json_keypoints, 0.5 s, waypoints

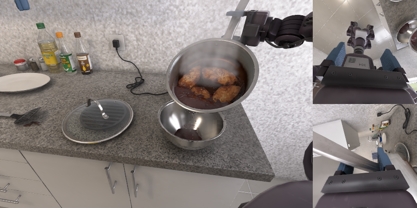R 525 -605 1238, 95 30 -1, -1 0 -100, 61. L 460 -10 1333, 0 0 -100, 0 -100 0, 94. Camera 191 -54 1342, 65 -49 -58, -60 -80 0
{"right": {"points": [410.3, -640.8, 1238.2, 525.0, -604.8, 1278.2, 524.5, -604.4, 1196.9]}, "left": {"points": [460.5, -9.8, 1453.3, 460.3, -66.7, 1333.3, 460.2, 47.3, 1333.3]}}

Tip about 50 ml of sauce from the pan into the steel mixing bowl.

{"right": {"points": [408.5, -635.5, 1246.4, 523.7, -600.8, 1281.5, 521.9, -597.1, 1209.2]}, "left": {"points": [459.2, -8.4, 1453.8, 459.2, -65.5, 1333.9, 459.1, 48.5, 1333.8]}}
